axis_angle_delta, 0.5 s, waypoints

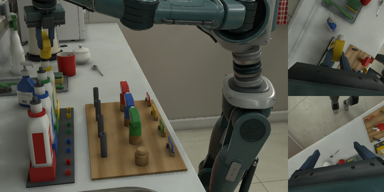R 371 -190 317, 0 0 -100, 0 100 0, 110. L 627 241 263, 18 -28 -94, -83 -55 0, 23. Base. Camera 166 1354 569, 13 -91 -38, -99 -14 0

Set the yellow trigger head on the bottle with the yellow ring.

right position: 0.0 0.0 0.0
left position: 0.6 -0.3 -1.6; rotation: 0.48 0.34 -0.80 0.4; gripper: 0.0
base: 0.0 0.0 0.0
